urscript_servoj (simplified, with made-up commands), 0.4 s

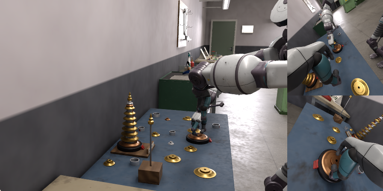R joints 96 48 -108 120 44 -35 31, 542 -29 36, 1 3 -100, 50 87 3, 25, tips 25 27 134, 25 90 136, 9 56 79. L joints 108 83 -94 122 116 -58 -55, 506 308 243, 0 -3 -100, -11 99 -2, 28, tips 24 -24 133, 24 -92 135, 9 -54 93. Torso joints 481. Base. Camera 452 1531 603, 26 -94 -21, -96 -27 1
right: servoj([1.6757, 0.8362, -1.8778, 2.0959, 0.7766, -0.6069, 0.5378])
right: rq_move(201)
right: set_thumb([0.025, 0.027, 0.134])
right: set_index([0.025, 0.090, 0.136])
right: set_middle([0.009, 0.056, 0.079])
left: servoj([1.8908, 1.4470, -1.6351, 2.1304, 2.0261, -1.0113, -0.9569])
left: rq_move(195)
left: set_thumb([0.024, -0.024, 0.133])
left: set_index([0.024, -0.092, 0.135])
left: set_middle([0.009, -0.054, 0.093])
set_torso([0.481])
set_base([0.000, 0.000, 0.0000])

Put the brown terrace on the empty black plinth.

right: servoj([1.6666, 0.8355, -1.8766, 2.0922, 0.7675, -0.6031, 0.5392])
right: rq_move(233)
right: set_thumb([0.025, 0.037, 0.131])
right: set_index([0.026, 0.080, 0.133])
right: set_middle([0.009, 0.056, 0.080])
left: rq_move(194)
set_base([0.000, 0.000, -0.0001])
